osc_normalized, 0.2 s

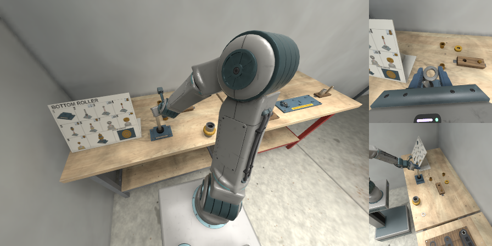R 551 156 216, 74 23 -63, 30 -95 0, 38. Base. Camera -1 133 700, 64 -15 -75, -23 -97 0

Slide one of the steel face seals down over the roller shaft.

[-0.048, 0.090, -0.022, -0.003, -0.001, 0.041, 0.49, 0.000, 0.000, 0.000]
